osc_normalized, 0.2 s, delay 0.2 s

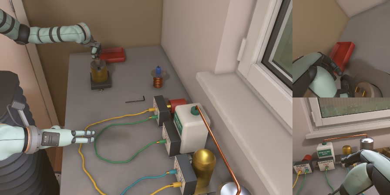R 383 -241 245, 36 70 -61, 89 -45 2, 81, tips 13 -10 103, 18 89 104, 3 90 105. L 459 394 114, 0 0 -100, -48 -87 0, 5, tips 15 -27 91, 15 -53 91, 5 -37 62. Base. Camera 473 -740 751, 16 76 -63, 98 -20 1

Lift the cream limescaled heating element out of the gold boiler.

[0.000, 0.000, 0.000, 0.000, 0.000, 0.000, -1.00, 0.000, 0.000, 0.000, 0.000, 0.000, 0.000, 0.000, 0.000, 0.000, 0.001, -0.004, 0.132, 0.000, 0.000, 0.000, 0.84, 0.000, 0.000, 0.000, 0.000, 0.000, 0.000, 0.000, 0.000, 0.000, 0.000, 0.000, 0.000]
